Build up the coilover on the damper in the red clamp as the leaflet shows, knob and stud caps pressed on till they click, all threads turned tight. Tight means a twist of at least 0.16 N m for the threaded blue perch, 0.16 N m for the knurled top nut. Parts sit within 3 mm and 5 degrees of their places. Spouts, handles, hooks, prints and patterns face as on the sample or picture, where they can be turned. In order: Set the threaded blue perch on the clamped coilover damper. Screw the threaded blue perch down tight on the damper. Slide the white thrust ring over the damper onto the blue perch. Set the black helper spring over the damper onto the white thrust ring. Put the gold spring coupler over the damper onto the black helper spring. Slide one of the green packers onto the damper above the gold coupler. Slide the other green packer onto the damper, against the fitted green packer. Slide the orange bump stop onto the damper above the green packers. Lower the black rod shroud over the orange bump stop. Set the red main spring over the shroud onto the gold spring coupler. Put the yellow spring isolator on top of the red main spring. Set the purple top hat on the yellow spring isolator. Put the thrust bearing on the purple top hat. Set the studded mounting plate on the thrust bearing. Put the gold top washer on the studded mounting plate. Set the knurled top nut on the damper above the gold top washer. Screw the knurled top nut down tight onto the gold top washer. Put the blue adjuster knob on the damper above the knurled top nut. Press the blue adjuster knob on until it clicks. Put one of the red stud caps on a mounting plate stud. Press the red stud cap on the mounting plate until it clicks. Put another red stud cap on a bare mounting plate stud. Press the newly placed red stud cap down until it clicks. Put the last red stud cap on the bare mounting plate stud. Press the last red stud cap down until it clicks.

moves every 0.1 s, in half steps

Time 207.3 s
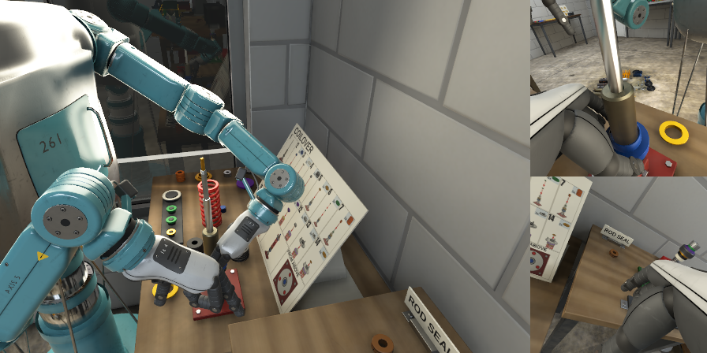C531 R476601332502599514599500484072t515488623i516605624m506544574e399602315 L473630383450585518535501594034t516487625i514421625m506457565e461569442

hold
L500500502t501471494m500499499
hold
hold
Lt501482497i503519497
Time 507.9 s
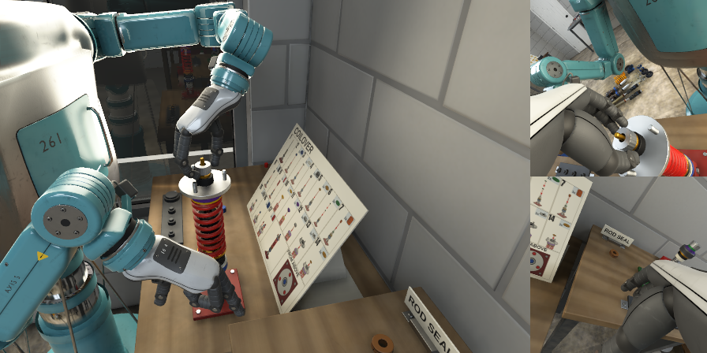C531 R476601332502599514599500485072t515488623i516605624m506544574e399601315 L472573383501600501558499582034t515478624i524429625m506429626e471525469

L498500500498410500500
L500498498496434500500t500496500i500503500m500504500
L500498498498464500500t500494500i500505500m500506500
Li500505500
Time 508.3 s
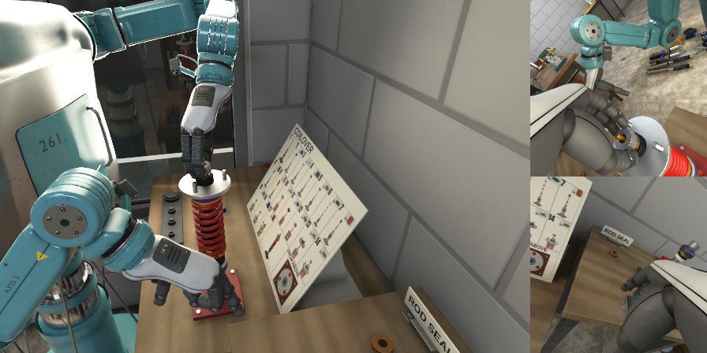C531 R476601332502599514599500484072t515488623i516605624m506544574e399601315 L472572383500600500512500599028t515475624i524431625m506432626e468517478

Lt500495500i500505500m500506500
Lt500501500i500505500m500506500
Lt500501500i500505500m500501500
Lt501493498i500502499m500503498
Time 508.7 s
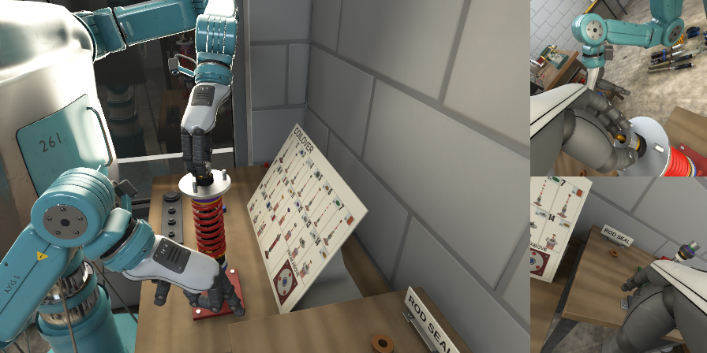C531 R476601332502599514599500484072t515488623i516605624m506544574e399601315 L472572383500600500511500599023t515474625i524436626m506436626e468516478

Lt502483496i499505498m500507497
Lt502477493i499508497m499510496
Lt501483495i499507498m499508497
L500500500500506500500i499508498e500498500
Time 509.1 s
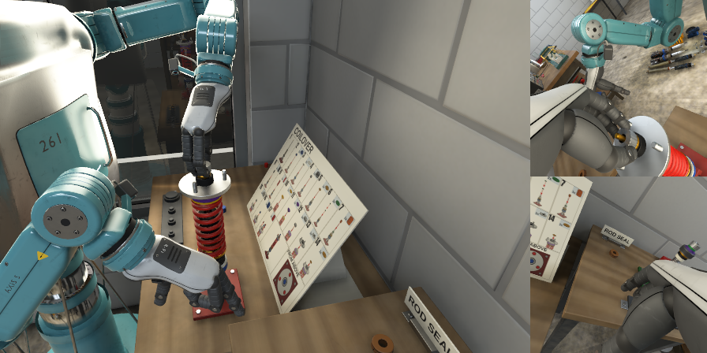C531 R476601333502599514599500484072t515488623i516605624m506544574e399601315 L472573383500600500511500599020t515471624i524436625m506437625e468516478

L500500500500528500500m500508497e505514491
L500500500500554500500
L500502500500582500500
L500502500500602500500
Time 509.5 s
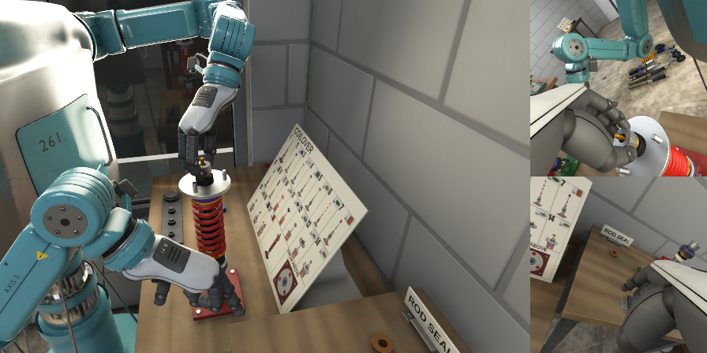C531 R476601332502599514599500484072t515488623i516605624m506544574e398601315 L472573383500600500546500589020t515471624i524436625m506437626e470523473

L500502500500612500500t501482495i498509497m500510496e516530406
L500500500500614500500t501480493i498511496m500511495
L500500500500612500500t502477492i498512496m500512495
L500502500502608498500t501484496i499508498m500508497e492498394
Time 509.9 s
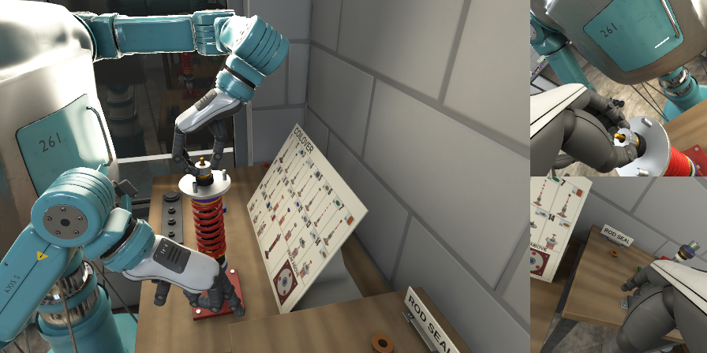C531 R476601332502599513599500484072t515488623i516605624m506544574e399601315 L472573383499600499596501528019t515471624i524436625m506437625e472528452

L500500500502590498500t500495499i500502499m500502499
L500500500502568498500t500501500i500499500m500499500
L500500502500536498500t500501500i500498500m500498500
L500500502500506498500t500501500i500498500m500498500
